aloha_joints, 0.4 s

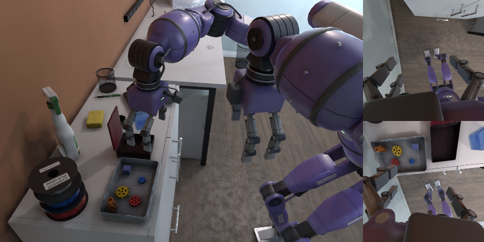R joints 138 53 -94 75 -70 87 -96, 689 -62 175, 0 0 -100, -57 -82 0, 128. L joints 143 76 -76 117 -61 98 -105, 477 107 279, 0 0 -100, 0 -100 0, 128. Torso joints 316. Camera 719 506 688, -16 -75 -64, -98 18 3
[2.500, 1.330, -1.333, 2.041, -1.064, 1.713, -1.837, 1.00, 2.411, 0.925, -1.645, 1.311, -1.215, 1.520, -1.677, 1.00, 0.316]

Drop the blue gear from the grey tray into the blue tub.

[2.499, 1.330, -1.334, 2.040, -1.064, 1.713, -1.838, 1.00, 2.384, 0.870, -1.646, 1.234, -1.227, 1.507, -1.703, 0.69, 0.316]
